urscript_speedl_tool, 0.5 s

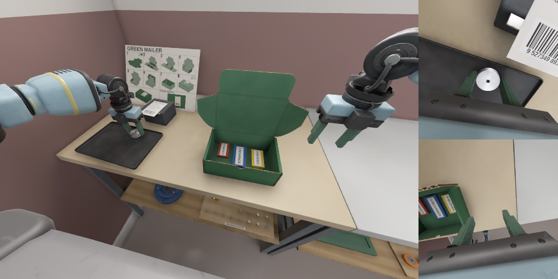R 322 274 270, 1 100 1, 98 -1 -21, 62. L -328 416 466, 0 100 0, 98 0 -20, 49. Base. Head 12 45. Camera 435, 0 71 71, 100 0 0

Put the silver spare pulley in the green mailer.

speedl(in_tool([0.000, 0.000, 0.000, 0.00, 0.00, 0.00]), a=5) # right
rq_move(112) # right
speedl(in_tool([-0.001, 0.000, -0.061, 0.00, 0.00, 0.00]), a=5) # left
rq_move(164) # left
set_base([0.000, 0.000, 0.000])
set_head([0.00, 0.00])
